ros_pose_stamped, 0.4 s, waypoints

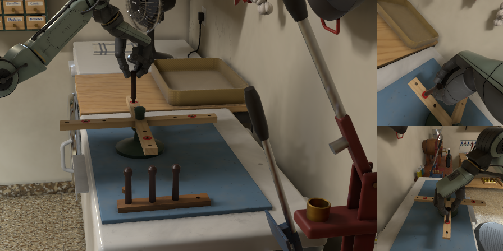R 563 391 199, 0 0 -100, 86 52 0, 12, tips 19 40 148, 31 70 150, 8 71 150, -13 51 67. Base. Camera 758 -1337 681, -1 94 -35, 100 2 3
pose: {position: {x: 0.5633, y: 0.3914, z: 0.1991}, orientation: {x: 0.491, y: 0.871, z: -0.001, w: 0.001}}
gripper: {position: 0.0120}
thumb: {thumb_x: 0.0190, thumb_y: 0.0398, thumb_z: 0.1485}
index: {index_x: 0.0306, index_y: 0.0703, index_z: 0.1497}
middle: {middle_x: 0.0076, middle_y: 0.0715, middle_z: 0.1497}
ring: {ring_x: -0.0134, ring_y: 0.0513, ring_z: 0.0672}
base: {forward: 0.0000, left: 0.0000, turn_left: 0.000}

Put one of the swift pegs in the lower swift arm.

pose: {position: {x: 0.5628, y: 0.3906, z: 0.1908}, orientation: {x: 0.491, y: 0.871, z: -0.001, w: 0.001}}
gripper: {position: 0.0138}
thumb: {thumb_x: 0.0190, thumb_y: 0.0388, thumb_z: 0.1485}
index: {index_x: 0.0306, index_y: 0.0712, index_z: 0.1497}
middle: {middle_x: 0.0076, middle_y: 0.0725, middle_z: 0.1497}
ring: {ring_x: -0.0133, ring_y: 0.0509, ring_z: 0.0674}
base: {forward: -0.0001, left: 0.0000, turn_left: 0.000}
